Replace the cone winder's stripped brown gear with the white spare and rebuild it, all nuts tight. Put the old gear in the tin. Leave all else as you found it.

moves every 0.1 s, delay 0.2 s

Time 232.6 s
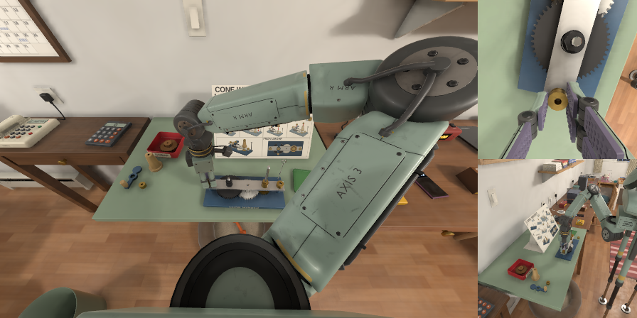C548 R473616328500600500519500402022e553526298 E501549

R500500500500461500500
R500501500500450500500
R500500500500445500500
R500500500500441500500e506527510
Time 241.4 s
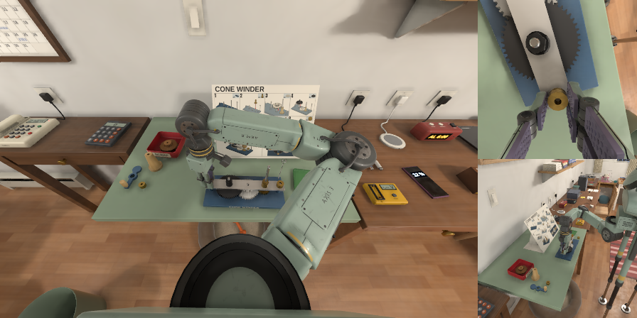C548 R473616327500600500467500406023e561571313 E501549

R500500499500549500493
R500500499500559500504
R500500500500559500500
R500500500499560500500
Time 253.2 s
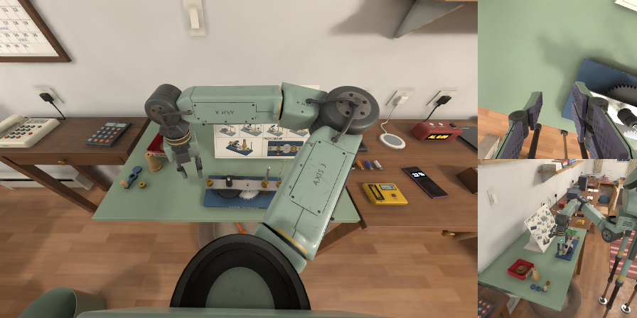C548 R456608331500600500596500528037e546547319 E501549

R435502513501508500504
R435504513501508501500
R437507512501509501503
R439509512501509501500
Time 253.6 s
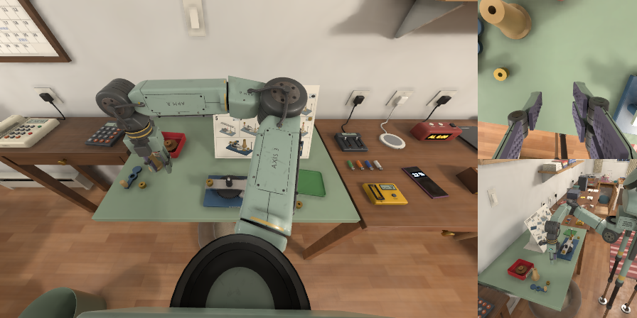C548 R429608336501600499599499515040e518549332 E501549

R440512512501508501500
R451515511501506501500
R463516508501505501500
R478516505
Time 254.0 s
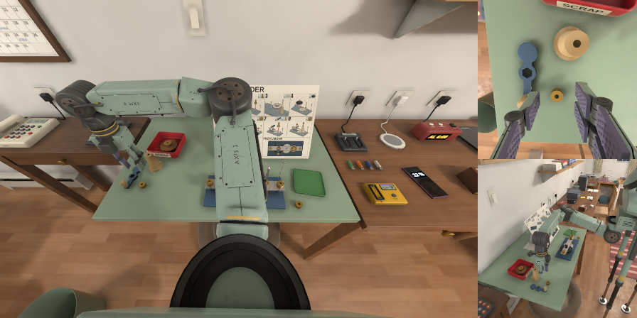C548 R402611342501600499600499503043e491551334 E501549

R492515503
R498510502
R500504501
hold
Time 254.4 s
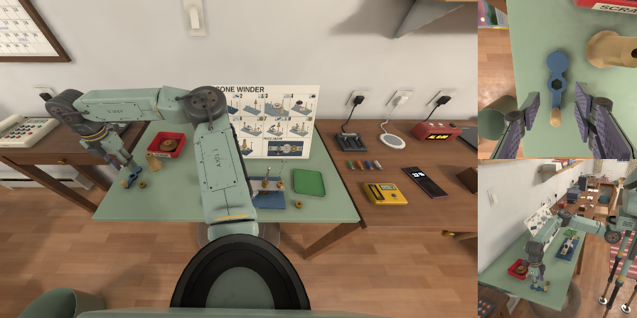C548 R391618344501600499600499498043e481555334 E501549

hold
R500508500500501500500
R500516500500502500500
R500522500500502500500
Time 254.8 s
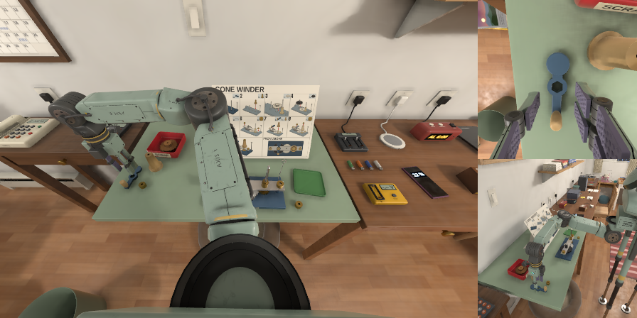C548 R391619344500600500600500498043e481555334 E501549

R501522500
R500518500
R500514500
R500507500
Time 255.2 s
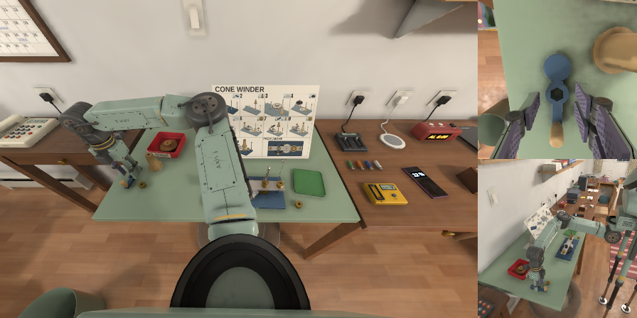C548 R391627344500600500600500496043e481559335 E501549

hold
hold
R500500500500500500477
hold
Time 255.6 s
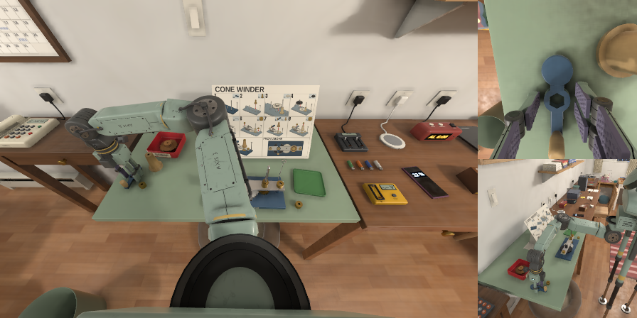C548 R391631344500600500600500496043e481561335 E501549

hold
hold
hold
hold
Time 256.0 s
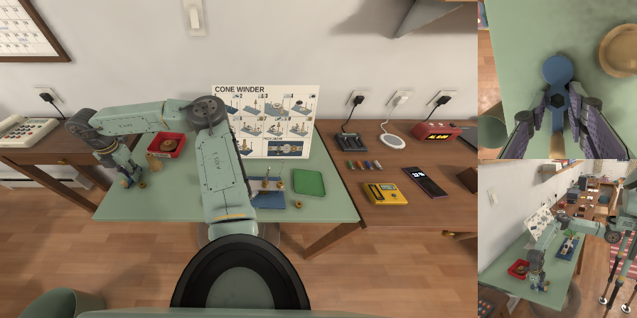C548 R391631344500600500600500496027e481561335 E501549

R500500501500500500491
hold
R500500500
hold
